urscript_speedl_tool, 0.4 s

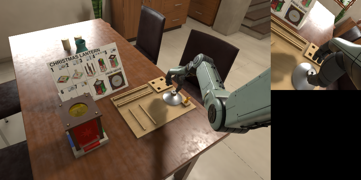R 231 683 750, -1 100 -1, -49 0 87, 49, tips 20 23 149, 31 90 150, 9 90 150, -13 49 79. Base. Camera 809, 1 69 72, 100 -1 0

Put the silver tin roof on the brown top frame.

speedl(in_tool([-0.034, 0.004, 0.043, -0.01, 0.00, 0.02]), a=5)
rq_move(148)
set_thumb([0.000, 0.000, 0.000])
set_index([0.000, 0.000, 0.000])
set_middle([0.000, 0.000, 0.000])
set_ring([0.000, 0.000, 0.000])
set_base([0.000, 0.000, 0.000])
